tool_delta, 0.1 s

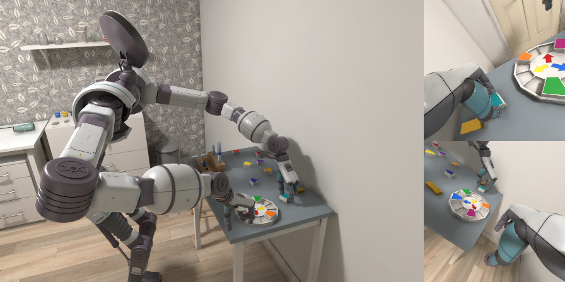R 88 724 856, 0 100 0, 92 0 39, 46, tips 21 12 153, 22 103 155, 9 55 93. L 340 798 1134, 0 100 0, -42 0 91, 21, tips 21 -28 153, 23 -85 155, 9 -54 90. Base. Camera 828, -1 40 92, 100 3 0

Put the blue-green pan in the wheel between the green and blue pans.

R500500500500500500499t500500500i500500500m500500500 L507502482500500501485t501482496i502518496m500500496 B500500500
